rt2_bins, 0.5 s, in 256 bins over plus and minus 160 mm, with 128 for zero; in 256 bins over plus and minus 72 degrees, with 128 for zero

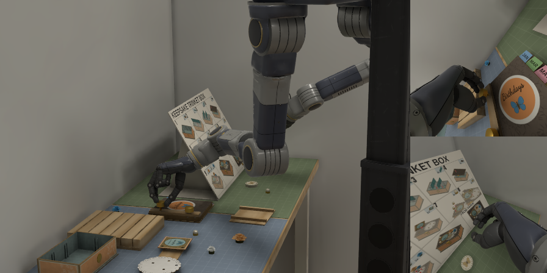R 467 -300 140, 48 42 -76, 65 -76 -1, 15, tips 16 32 124, 24 62 125, 7 62 125, -10 40 66, -21 39 60. L 496 143 53, 6 47 -88, -89 -37 -26, 16, tips 15 -30 124, 24 -63 125, 6 -58 125, -10 -43 56, -22 -42 51. Base. Camera -708 1488 678, 60 -77 -24, -79 -61 -2

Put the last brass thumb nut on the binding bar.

0 128 128 128 128 128 128 215 128 128 128 128 128 128 128 128 128 128 128 128 128 128 128 128 129 126 128 128 128 255 128 128 128 128 128 128 128 128 128 128 128 128 128 128 128 128 128 128
